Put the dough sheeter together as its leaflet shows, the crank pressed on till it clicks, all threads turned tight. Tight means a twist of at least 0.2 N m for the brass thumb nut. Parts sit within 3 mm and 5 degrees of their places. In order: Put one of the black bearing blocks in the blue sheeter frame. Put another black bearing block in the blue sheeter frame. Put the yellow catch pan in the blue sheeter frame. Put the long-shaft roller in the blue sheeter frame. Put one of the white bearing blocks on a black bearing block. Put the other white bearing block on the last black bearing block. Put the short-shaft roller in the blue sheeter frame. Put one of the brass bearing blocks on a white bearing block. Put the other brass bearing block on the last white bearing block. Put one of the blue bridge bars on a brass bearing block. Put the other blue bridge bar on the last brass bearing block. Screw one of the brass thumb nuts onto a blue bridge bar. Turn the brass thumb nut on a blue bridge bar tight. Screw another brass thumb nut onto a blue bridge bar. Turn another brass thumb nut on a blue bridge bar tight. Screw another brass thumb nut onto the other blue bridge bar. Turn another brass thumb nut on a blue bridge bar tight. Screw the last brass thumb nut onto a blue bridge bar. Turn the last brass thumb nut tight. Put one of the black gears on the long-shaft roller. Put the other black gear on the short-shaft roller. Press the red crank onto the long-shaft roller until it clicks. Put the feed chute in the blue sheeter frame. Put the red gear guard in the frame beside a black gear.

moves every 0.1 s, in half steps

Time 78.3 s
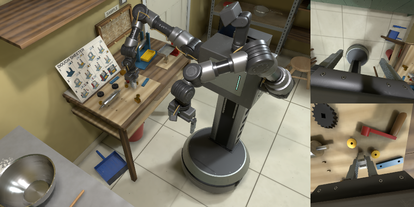C547 R446792567500600500552500585024e470675601 L518721419500600500425500566110e586637431

hold
hold
R500474500
R501446502
R503422508
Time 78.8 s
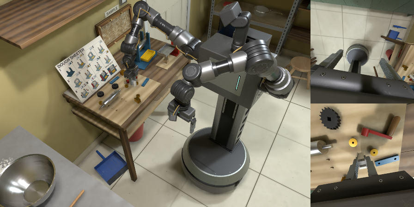C547 R446785567500600500552500585024e472671600 L517721420500600500425500566110e586637431

R506414520502500499500
R509406544502500496500e557414500
R513402565e570414503
R515400580502500496500e580420507
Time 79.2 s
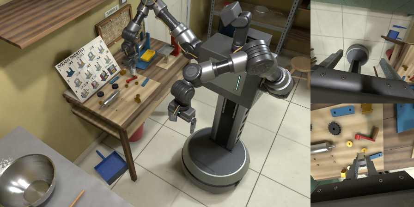C547 R448765578502600501552498585024e484653601 L518721419500600500425500566110e586637431

R517404586504500495500
R519410594504500495500
R519420601504502495500e567464517
R520436610501502494500e558484528
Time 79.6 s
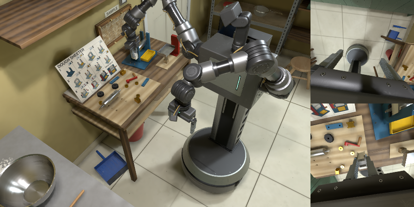C547 R451747598505600503553495585024e500642603 L518721419500600500425500566110e586637431

R520452618501500494500e545492523
R521470624e532496517
R521484626e522502517
R522492628500498500500e514510519
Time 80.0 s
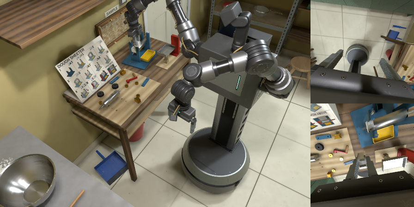C547 R456741624507600503552494585024e508641608 L518721419500600500425500566110e586637431

R522496628498498501500
R523500630498498501500
R522502628499496503500
R520502629500496504500
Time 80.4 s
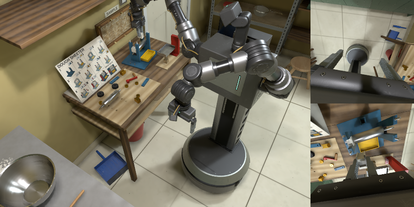C547 R460741652505600501550497586024e509646613 L518721420500600500425500566110e586637431

R519500628499496506500
R517498621500494504500
R518496614502494506500
R513496589502496506500
